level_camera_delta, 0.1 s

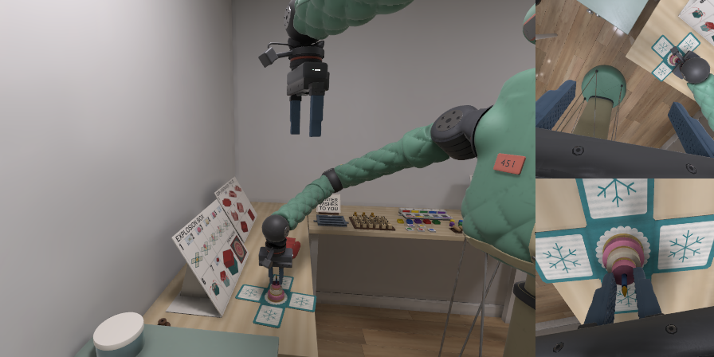R 31 537 832, 2 99 16, -99 0 12, 22. L 76 13 557, 0 100 0, -21 0 98, 110. Base. Camera 1457, 0 20 98, 100 0 0

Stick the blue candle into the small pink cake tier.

R500500500500500500506 L500500500
